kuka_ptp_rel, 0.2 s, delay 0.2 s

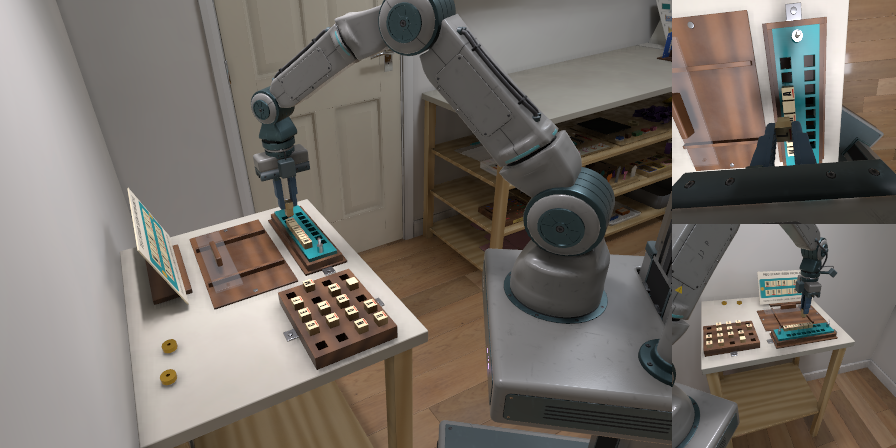R joints 21 37 2 86 -1 57 -145, 599 -190 114, 0 1 -100, -80 -60 -1, 18. Torso joints 519. Base. Camera 243 714 615, 23 -83 -51, -97 -22 -8

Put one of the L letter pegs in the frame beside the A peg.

PTP_REL {A1 0.66, A2 2.02, A3 0.08, A4 -1.33, A5 -0.07, A6 -0.69, A7 -0.58}
GRIP(0.0)
